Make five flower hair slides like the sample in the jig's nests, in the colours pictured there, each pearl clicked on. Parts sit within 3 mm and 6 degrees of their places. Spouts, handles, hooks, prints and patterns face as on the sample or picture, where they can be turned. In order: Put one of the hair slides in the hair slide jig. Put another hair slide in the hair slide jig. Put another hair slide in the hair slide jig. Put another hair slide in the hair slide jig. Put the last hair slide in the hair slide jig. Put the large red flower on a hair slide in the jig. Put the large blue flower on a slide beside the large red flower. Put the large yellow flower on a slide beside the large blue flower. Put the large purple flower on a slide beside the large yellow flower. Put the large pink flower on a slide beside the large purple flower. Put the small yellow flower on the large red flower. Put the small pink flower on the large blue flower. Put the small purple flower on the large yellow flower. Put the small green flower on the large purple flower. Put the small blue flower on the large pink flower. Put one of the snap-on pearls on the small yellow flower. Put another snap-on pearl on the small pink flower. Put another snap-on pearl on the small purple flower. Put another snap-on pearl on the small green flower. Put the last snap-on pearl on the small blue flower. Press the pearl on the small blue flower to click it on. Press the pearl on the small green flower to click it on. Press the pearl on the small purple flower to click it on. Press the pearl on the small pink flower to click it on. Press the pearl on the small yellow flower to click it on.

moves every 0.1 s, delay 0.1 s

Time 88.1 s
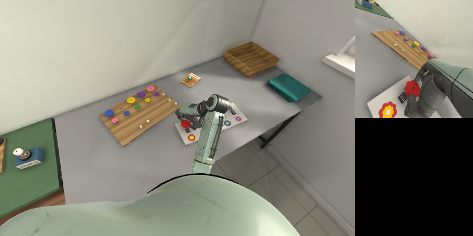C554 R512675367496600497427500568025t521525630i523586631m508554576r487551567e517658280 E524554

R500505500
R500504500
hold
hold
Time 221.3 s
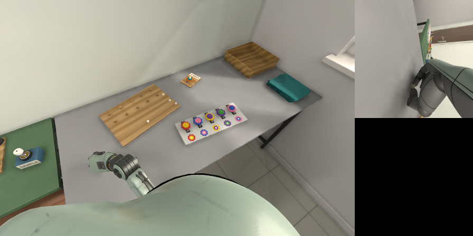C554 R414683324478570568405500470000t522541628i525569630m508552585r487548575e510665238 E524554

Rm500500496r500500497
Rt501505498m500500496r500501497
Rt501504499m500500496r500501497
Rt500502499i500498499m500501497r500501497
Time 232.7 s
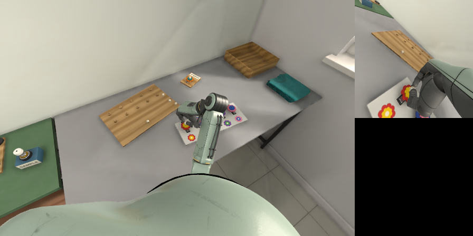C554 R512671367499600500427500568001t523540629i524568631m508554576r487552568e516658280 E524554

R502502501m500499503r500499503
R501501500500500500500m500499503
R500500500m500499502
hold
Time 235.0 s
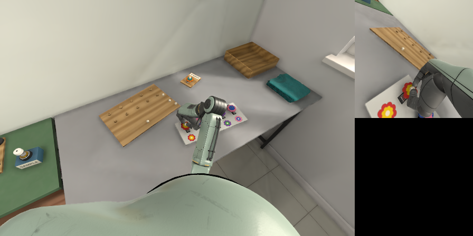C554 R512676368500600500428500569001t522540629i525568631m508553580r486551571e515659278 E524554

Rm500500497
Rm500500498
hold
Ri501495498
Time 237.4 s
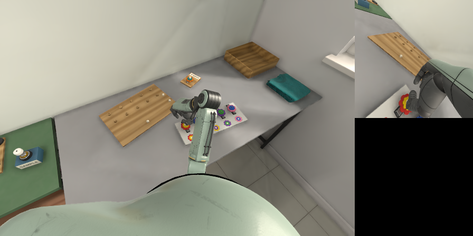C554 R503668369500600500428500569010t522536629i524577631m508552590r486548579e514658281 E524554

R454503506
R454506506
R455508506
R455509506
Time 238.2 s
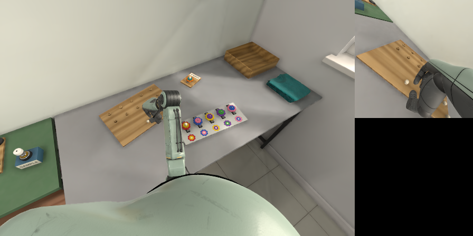C554 R468673374500600500428501569009t522536629i524577631m508552590r486548579e501657283 E524554

R489506501
R493505501
R497503501
R499501500
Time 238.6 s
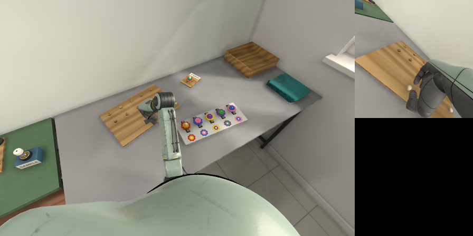C554 R462676375500600500428500569009t522536629i524577631m508552590r486548579e499658282 E524554

hold
R500500500
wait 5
R498502501
R495505503
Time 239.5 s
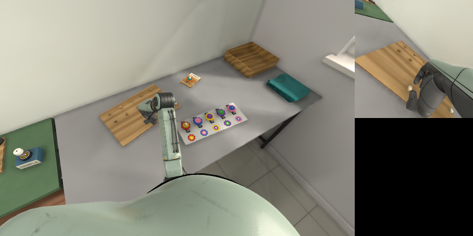C554 R462676375500600500428500569009t522536629i524577631m508552590r486548579e499658282 E524554

R495507503
R497508501
R499508500
R500507500
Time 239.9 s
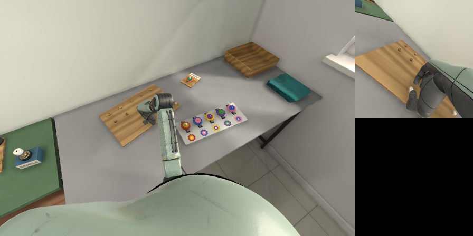C554 R460679376500600500428500569009t522536629i524577631m508552590r486548579e498658282 E524554

R500506500
hold
R500501500
hold
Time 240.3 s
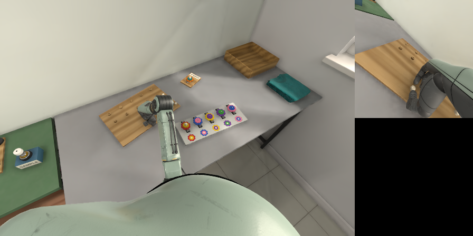C554 R460682376500600500428500569009t522536629i524577631m508552590r486548579e498658281 E524554

R500500500
hold
Rt500501500i500498500
Rt500504500i500495500
Ri500495500
Ri500495500
Rt500502500i501495500
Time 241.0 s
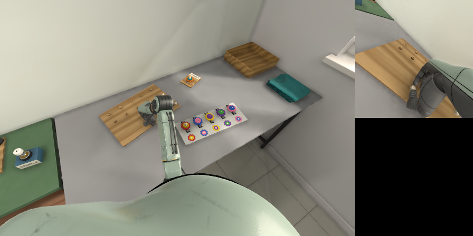C554 R460682376500600500428500569004t522539629i524573631m508552590r486548579e498658281 E524554

Ri501495500
Rt500503500i501495500
Rt500500499i500499499
Rt500502498i500498498m500500499r500500499
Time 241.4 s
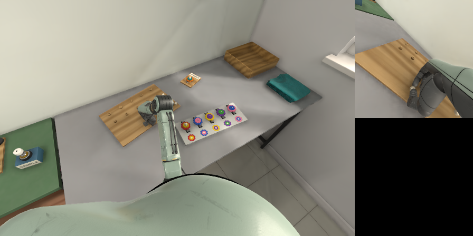C554 R460682376500600500428500569001t522540629i525568631m508552590r486548579e498658281 E524554

Rt501504497i501496497m500500496r500500496
hold
R500496500t501506498i501494498m500500496r500500496
R500491500t501507497i501494497m500500496r500500497
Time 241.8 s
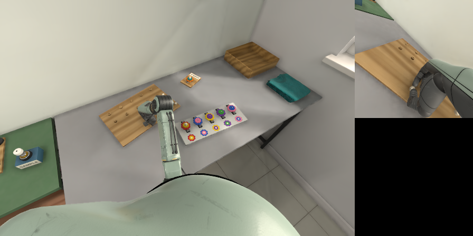C554 R460682376500600500428500569001t522540629i525568631m508552586r487548576e498658281 E524554

R503486500m500500496r500500497
R508484500t501506497i501495497m500500496r500501497
R519483500t500504498i500496498m500500496r500501497
R531483500t500503499i500497499m500501497r500501498
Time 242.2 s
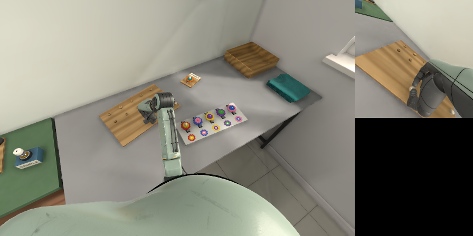C554 R461677376500600500428500569001t522540629i525568631m508552582r487548573e499657283 E524554

R542485499m500501499r500501499
R550488499t501504498i501496498
R554492500t501505498
R555496500i501495497m500500499r500501499
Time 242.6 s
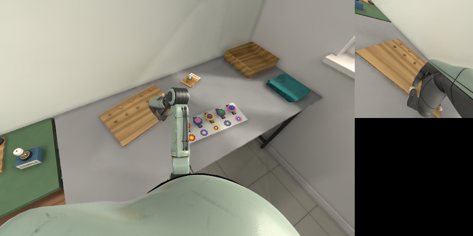C554 R478670376499600501428499569001t522540629i525568631m508553579r486550570e505657284 E524554

R555498500t500506498m500500498r500501498
R555499500i501494497r500501498
R555501500t500507497m500501498
R553503500r500501499
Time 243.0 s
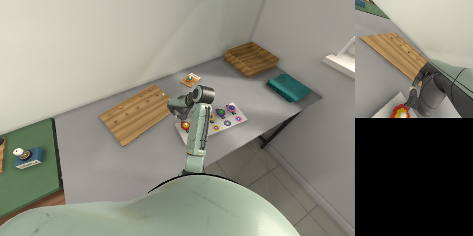C554 R503668376499600501428499569001t522540629i525568631m508553577r486551569e514656286 E524554

R546504500t501506497
R539504500t501507497
R529504500
R521504500t501505498i501495498
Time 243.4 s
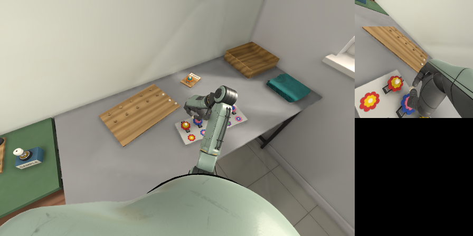C554 R523670376499600500428499569001t522540629i525568631m508554576r486552568e522654288 E524554

R514504499t501504498i501496498
R508503500t500503499i500497498m500499502r500499501
R503503500m500499503r500498503
Rm500499503
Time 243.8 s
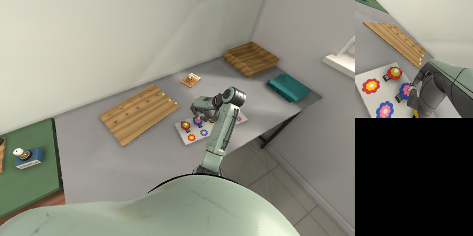C554 R530672376500600500428499569001t522540629i525568631m508554577r486552568e525653288 E524554

Rm500500502r500499502
R500500500
hold
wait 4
R497501500
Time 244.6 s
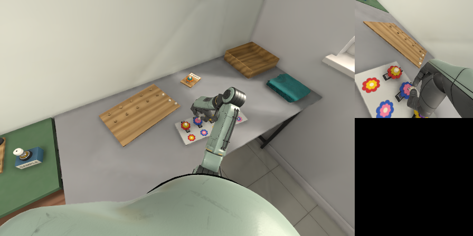C554 R531672376500600500428500569001t522540629i524568631m508553580r486550571e525653288 E524554

R495502500
R496503500
R498504500
R499504500
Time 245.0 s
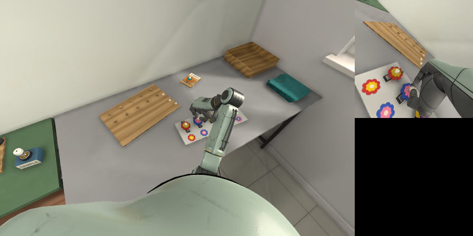C554 R529673376500600500428500569001t522540629i524568631m508553580r486550571e524653287 E524554

R500503500
R500503500
R500504500
R500504500
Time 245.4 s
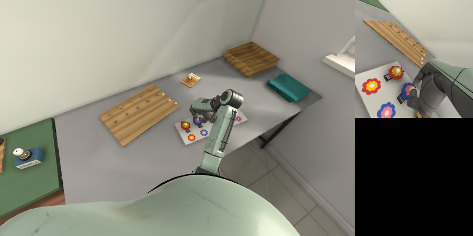C554 R529675376500600500428500569001t522540629i524568631m508553580r486550571e524654287 E524554

R500503500
R500502500
hold
hold
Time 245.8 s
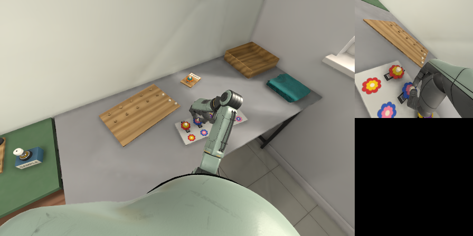C554 R529676376500600500428500569001t522540629i524568631m508553580r486550571e524654286 E524554

Rt500502499i500498499
Rt500499500i500499500
Ri500501500
Rt500499500
Rt500499500i500502500
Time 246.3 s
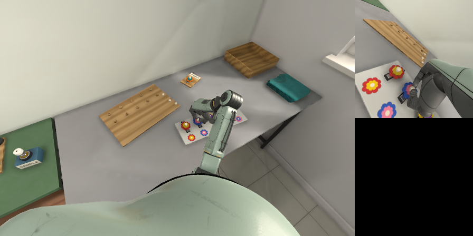C554 R529676376500600500428500569002t522540629i524568631m508553580r486550571e524654286 E524554

Rt500498500i500502500
Rt500495500i499505500
Rt500495500i499508500m500499505r500499504
Rt500498500m500500507r500499506
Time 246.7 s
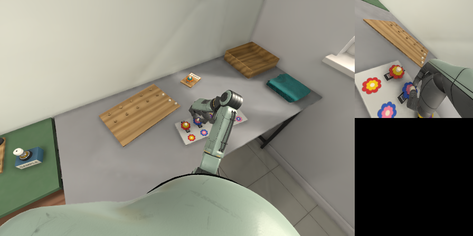C554 R529676376500600500428500569006t522537629i524571631m508553580r486550571e524654286 E524554

Rm500500507r500499506
R500498500m500500505r500499505
R500495500
R500492500r500500502
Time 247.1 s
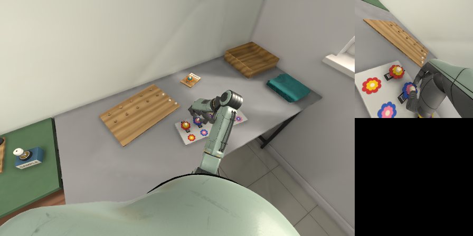C554 R529676376500600500428500569011t522535629i523577631m508553588r487548578e524654286 E524554

R500490500
R499488501
R496486504
R490488511500501500500
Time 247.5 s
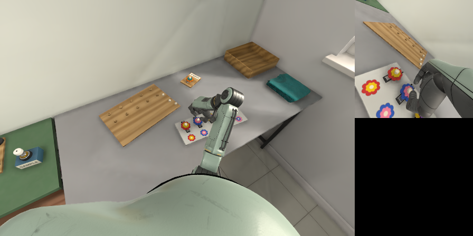C554 R529672376500600500428500569011t522535629i523577631m508552589r487548580e524653288 E524554

R483491519500502500500
R476496527500504500500
R471501533500505500500
R468506536500506500500
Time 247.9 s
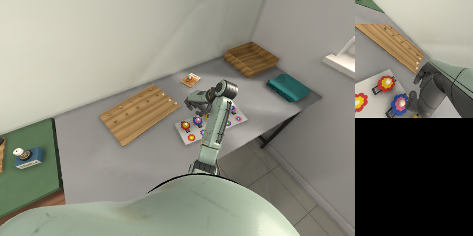C554 R522668384500600500430500572011t522535629i523577631m508552589r487548580e522651294 E524554

R467509536500506500500
R470510533501506500500
R475510528501505500500
R481510522501504500500
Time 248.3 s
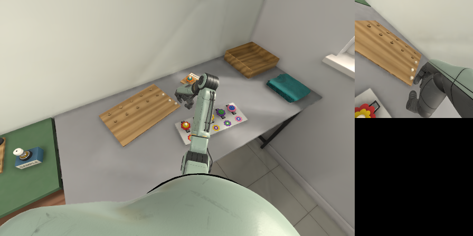C554 R508671399500600499437501577011t522535629i523577631m508552589r487548580e516646301 E524554

R486509516502503500500
R491507511502502500500
R494506506501501500500
R497504503
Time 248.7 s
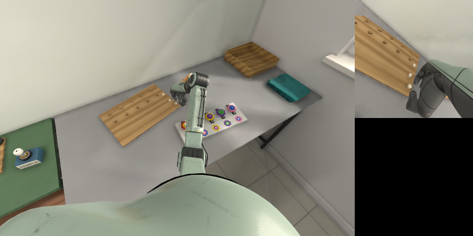C554 R501675407500600500440500580011t522535629i523577631m508552589r487548580e513644305 E524554

R499503501
hold
R500500500500501500500
hold
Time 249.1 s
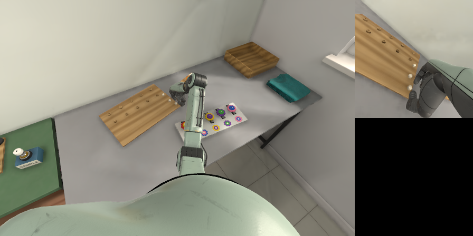C554 R501676407500600500440500580011t522535629i523577631m508552589r487548580e513644305 E524554

R500500500
hold
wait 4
R498503502
R495505503
